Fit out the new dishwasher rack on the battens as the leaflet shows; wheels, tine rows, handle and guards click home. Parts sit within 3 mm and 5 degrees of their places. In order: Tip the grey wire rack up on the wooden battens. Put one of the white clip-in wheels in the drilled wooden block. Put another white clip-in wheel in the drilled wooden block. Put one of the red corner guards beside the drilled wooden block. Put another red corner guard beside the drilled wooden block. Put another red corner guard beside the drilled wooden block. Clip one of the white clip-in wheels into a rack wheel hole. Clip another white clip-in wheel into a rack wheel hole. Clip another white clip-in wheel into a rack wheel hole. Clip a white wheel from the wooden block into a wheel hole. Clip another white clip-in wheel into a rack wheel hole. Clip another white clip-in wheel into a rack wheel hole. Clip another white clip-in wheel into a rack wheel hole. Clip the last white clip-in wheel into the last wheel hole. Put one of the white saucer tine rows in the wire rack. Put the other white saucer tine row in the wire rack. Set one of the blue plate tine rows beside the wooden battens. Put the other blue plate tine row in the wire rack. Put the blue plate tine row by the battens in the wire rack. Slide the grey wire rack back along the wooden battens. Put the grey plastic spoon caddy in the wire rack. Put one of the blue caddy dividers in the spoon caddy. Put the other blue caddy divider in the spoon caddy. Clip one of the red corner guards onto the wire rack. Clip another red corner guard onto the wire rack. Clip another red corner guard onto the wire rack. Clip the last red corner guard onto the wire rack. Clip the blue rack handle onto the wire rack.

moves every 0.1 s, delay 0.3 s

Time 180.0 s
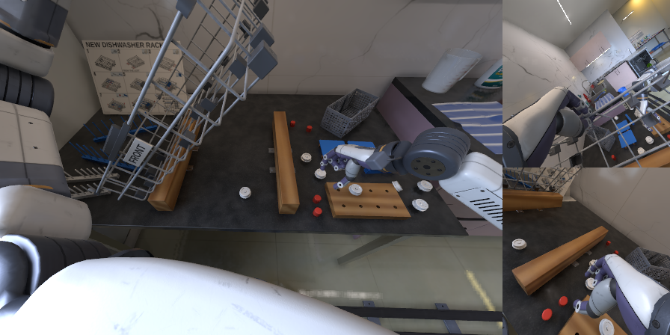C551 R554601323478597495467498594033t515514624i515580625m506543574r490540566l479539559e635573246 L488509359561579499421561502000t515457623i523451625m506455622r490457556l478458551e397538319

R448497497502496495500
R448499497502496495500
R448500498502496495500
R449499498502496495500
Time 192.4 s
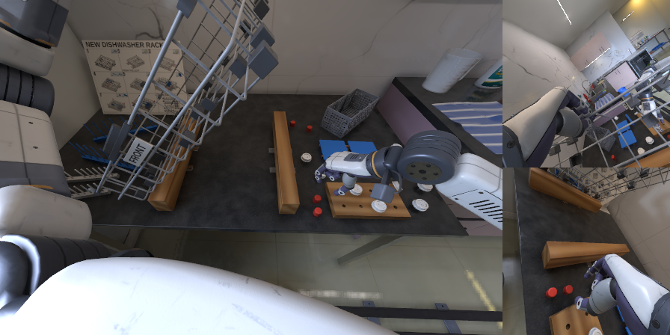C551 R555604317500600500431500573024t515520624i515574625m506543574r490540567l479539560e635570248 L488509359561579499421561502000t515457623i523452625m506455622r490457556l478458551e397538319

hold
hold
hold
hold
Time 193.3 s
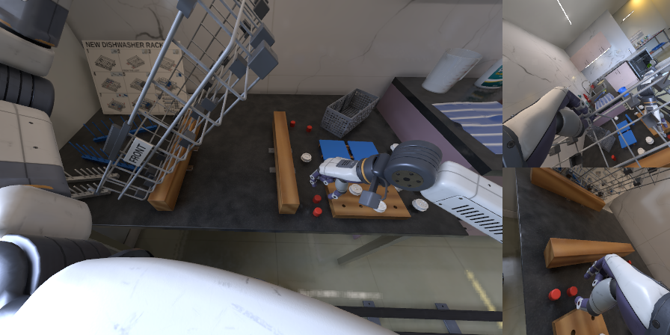C551 R553610317500600500431500572024t515520624i515574625m506543574r490540567l479539560e634573248 L488509359561579499421561502000t515457623i523452625m506455622r490457556l478458551e397538319

R500518499
R500513498
R500508499
R501504499
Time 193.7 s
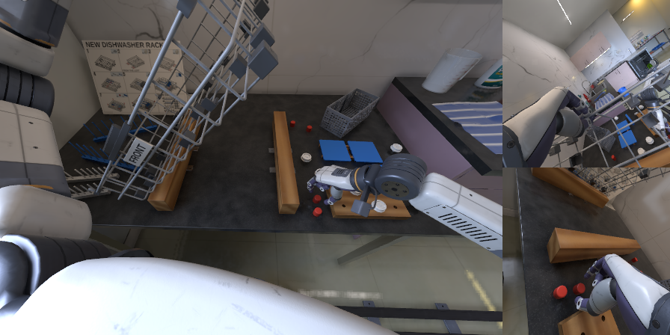C551 R553620317500600500431500572024t515520624i515574625m506543574r490540567l479539560e633576246 L488509359561579499421561502000t515457623i523452625m506455622r490457556l478458551e397538319

hold
R501500499
Rt500505500i500495500
hold
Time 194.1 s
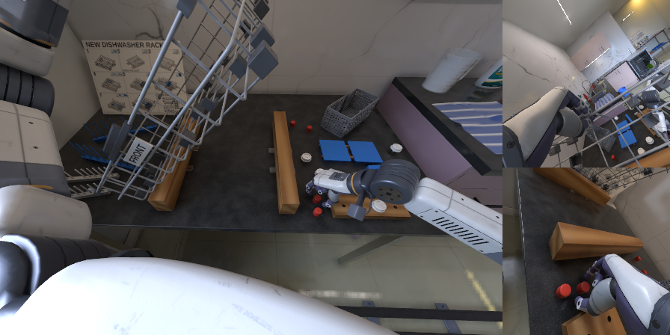C551 R553623317500600500431500572024t515520624i515574625m506543574r490540567l479539560e633578246 L488509359561579499421561502000t515457623i523452625m506455622r490457556l478458551e397538319

Rt500505500i500495500
Rt500504500i500495500
Rt500504500i500495500
Rt500504500i500495500
Rt500504500i500495500
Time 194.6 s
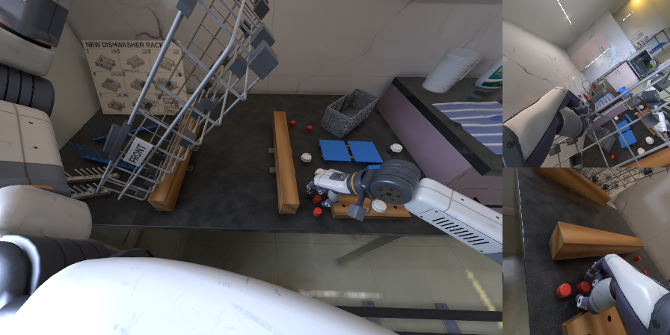C551 R553623317500600500431500572017t515524624i515570625m506543574r490540567l479539560e633578246 L488509359561579499421561502000t515457623i523452625m506455622r490457556l478458551e397538319

Rt500504500i500495500
Rt500504500i500494500
Rt500503499i500496499r500500499
Rt500507498i501492497m500500498r500500497l500500498
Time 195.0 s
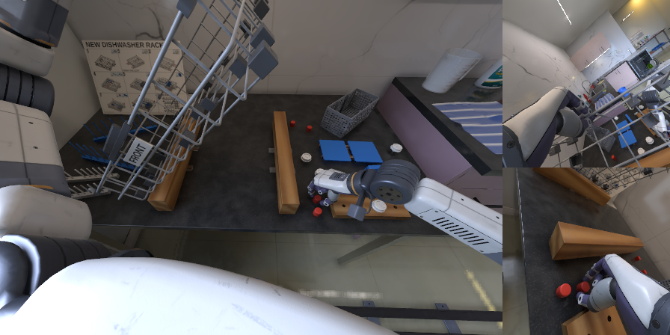C551 R553623317500600500431500572010t515529624i516564626m506543574r490540567l479539560e633578246 L488509359561579499421561502000t515457623i523452625m506455622r490457556l478458551e397538319

Rt501512497i502489496m500500497
Rt501512497m500500497r500500497l501500497
Rt501513497i502489497m500500497r500500497
Rm500500497r500500497l501500498
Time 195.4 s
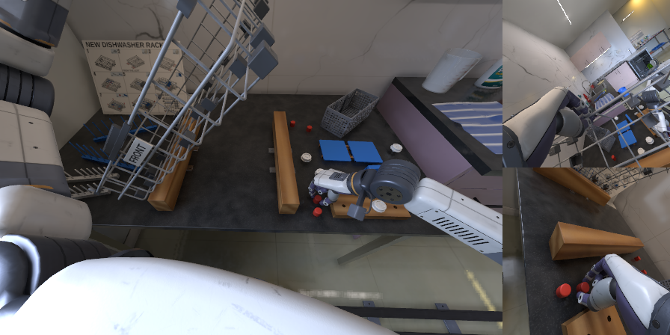C551 R553623317500600500431500572008t515529624i515562626m506544574r490540566l479539559e633578246 L488509359561579499421561502000t515457623i523452625m506455622r490457556l478458551e397538319

Rm500500497r500500497l500500498
hold
R500499499t501511497m500500497r500500497l500500498
R500496499
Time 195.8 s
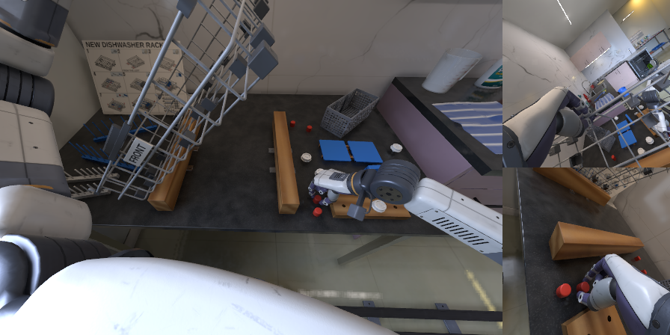C551 R553623317500600500431500572007t515530624i516562626m507544570r490540562l479540556e633578246 L488509359561579499421561502000t515457623i523452625m506455622r490457556l478458551e397538319

R501491499m500500497r500501497l500501498
R502482498e503488502
R504475497m500501497l500501498e504485501
R512472493500500499500
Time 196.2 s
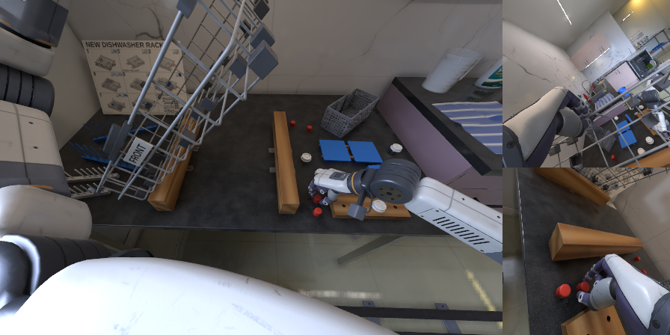C551 R553622317500600500431500572007t515531624i516562626m507544566r490540559l479540553e633578246 L488509359561579499421561502000t515457623i523452625m506455622r490457556l478458551e397538319

R522474488r500501499l500501499
R533481484501500498500
R539489481501500497500
R535497482500500498500r499502499
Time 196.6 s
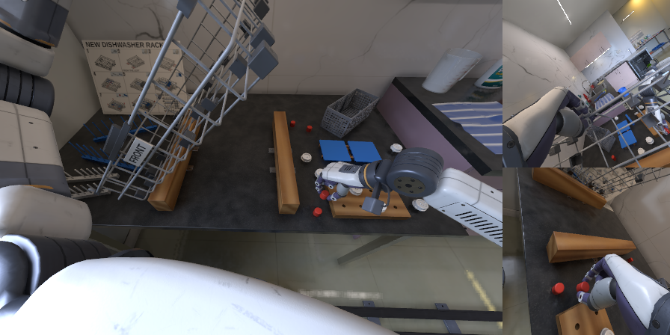C551 R557612315501600500431500572008t515531624i516562626m507545563r490541557l478541551e635572245 L488509359561579499421561502000t515457623i523452625m506455622r490457556l478458551e397538319

R527503486
R515510492500500499500
R506514497
R501513499
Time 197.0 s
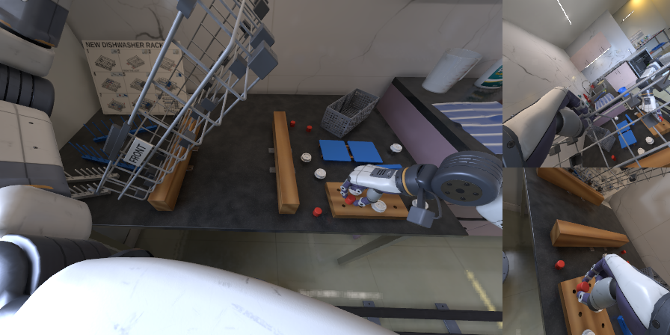C551 R571608308504600501431502572008t515531624i516562626m507545563r490543556l478542551e640565230 L488509359561579499421561502000t515457623i523452625m506455622r490457556l478458551e397538319

R500508499
R500504499
hold
hold
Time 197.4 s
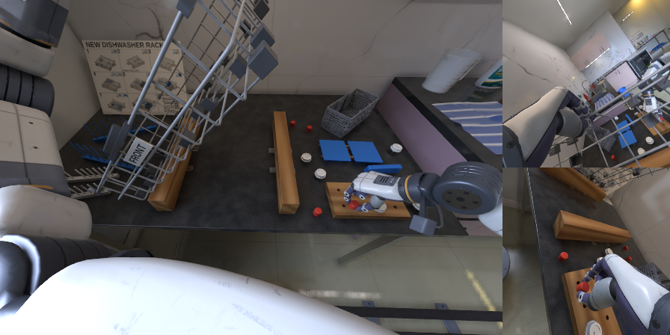C551 R574613307504600501431502572008t515531624i516562626m507545563r490543556l478542551e640565225 L488509359561579499421561502000t515457623i523452625m506455622r490457556l478458551e397538319

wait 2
R501501499
R501503499499500499500
R501505499
R501506499499500499500
R501506499
